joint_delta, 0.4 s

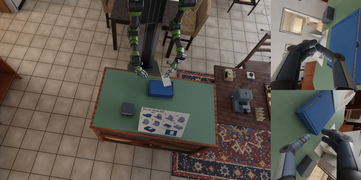R joints 7 -12 114 5 -97 -55, 455 -169 181, 48 54 -69, 45 53 72, 29, tips 0 -23 146, 12 23 147, -12 22 147. L joints -2 -17 104 38 -64 -49, 484 49 203, 67 -73 -14, -23 -2 -97, 0, tips 0 6 144, 12 -5 146, -12 -4 146. Torso joints 789. Base. Camera 1313 -504 1797, -41 12 -90, 19 98 5

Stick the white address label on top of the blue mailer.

R496503497499500503484t500507500i500493500m500494500 L508546441538465455500t500491497i500507497m500509496 B500500500
